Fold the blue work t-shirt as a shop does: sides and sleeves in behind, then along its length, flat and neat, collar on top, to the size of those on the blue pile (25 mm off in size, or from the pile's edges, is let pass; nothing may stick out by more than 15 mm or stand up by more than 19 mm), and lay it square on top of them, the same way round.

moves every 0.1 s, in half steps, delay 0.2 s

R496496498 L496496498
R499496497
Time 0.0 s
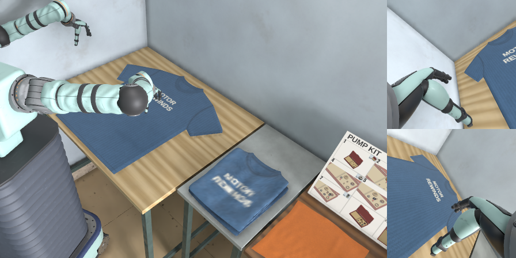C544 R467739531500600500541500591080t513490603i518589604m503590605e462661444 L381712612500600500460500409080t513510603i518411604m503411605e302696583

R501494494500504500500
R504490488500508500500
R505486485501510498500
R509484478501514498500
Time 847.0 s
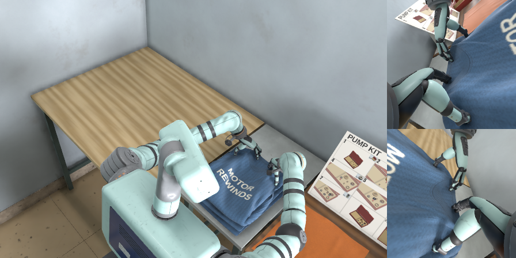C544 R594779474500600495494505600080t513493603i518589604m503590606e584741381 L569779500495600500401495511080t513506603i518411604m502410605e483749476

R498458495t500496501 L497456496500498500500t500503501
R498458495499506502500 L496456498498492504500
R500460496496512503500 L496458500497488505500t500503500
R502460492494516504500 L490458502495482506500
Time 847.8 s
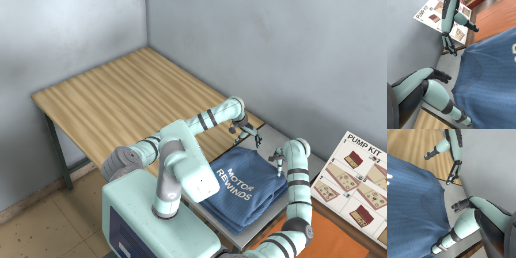C544 R595763472495599490508510599080t513490603i518589604m503590606e587734382 L566762501489599495401489495080t513510603i518411604m503410605e483741481

R503462470490526506500 L465462512493472510500
R504462469489526508500 L465462512490472511500
R502464470491526509500 L467462508490472511500
R501464471491526509500 L471462506489472508500
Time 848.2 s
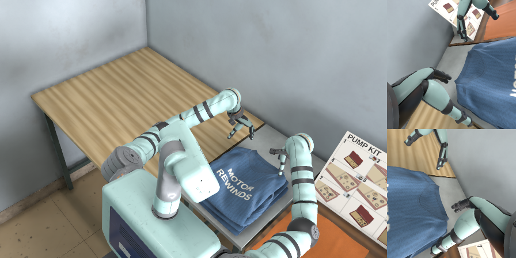C544 R596754465486598485529519594080t513490603i518589604m503590606e591730380 L558753504484597484406480473080t513510603i518411604m503410605e478735486

R500462473492526512500 L473464505486472506500
R497464474493526514500 L474464503486472506500
R497466474494526513500 L472466502487472505500
R498466477494524513500 L473468500487474505500
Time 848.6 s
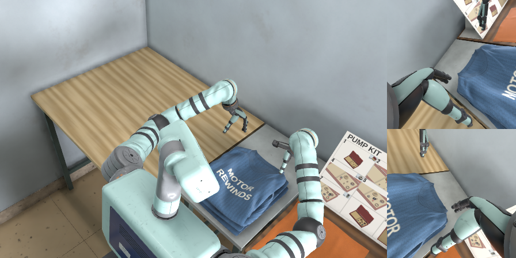C544 R595746459474595483545527585080t513490603i518589604m503590606e594726378 L552745505483594471415471456080t513510603i518411604m503410605e475728489

R495468478494522513500 L476470499488476505500e490482506
R495472478493522510500 L479472498489476504500
R497474479495522511500 L479476497489478504500
R496476480496518509500 L480478495489480504500
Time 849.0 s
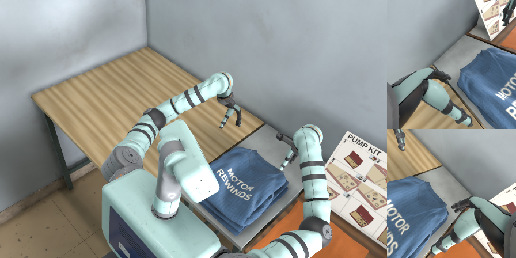C544 R594740455464592485556534575080t513490603i518589604m503590606e596723376 L547740505487591461425465444080t513510603i518411604m503410605e471725491

R496480480496516509500 L482480496489482504500
R495482482496514509500 L484484497492484503500
R496484485496512507500 L488486496495486502500
R497486487497510505500 L491486496495490502500
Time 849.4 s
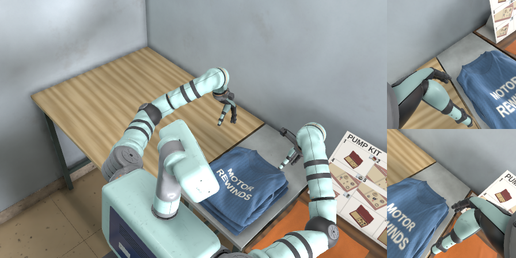C544 R593736451456589487563541565080t513490603i518589604m503590606e599718373 L543736504491587452435458437080t513510603i518411604m503410605e467720493

R496488489498508504500 L491488496496492503500
R497492492499506502500 L493492496497494501500
R498494495499504502500
L497496496
